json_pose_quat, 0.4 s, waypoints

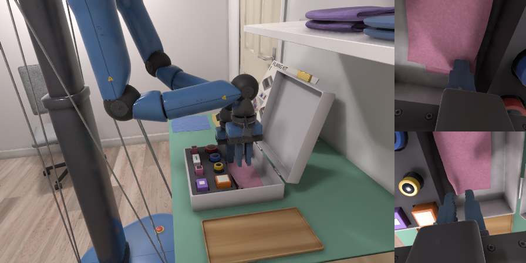R 419 -235 102, 0 -1 -100, 100 0 0, 16. L 411 -95 28, 0 0 -100, -100 0 0, 0. Base. Camera 228 -870 517, 8 90 -43, 99 -12 -6
{"right": {"position": [0.419, -0.235, 0.102], "rotation": [0.004, 0.709, 0.706, -0.001], "gripper": 0.016}, "left": {"position": [0.411, -0.095, 0.028], "rotation": [0.001, -0.707, 0.707, 0.001], "gripper": 0.000}, "base": [0.000, 0.000, 0.000]}

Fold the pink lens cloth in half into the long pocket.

{"left": {"position": [0.400, -0.094, 0.026]}}
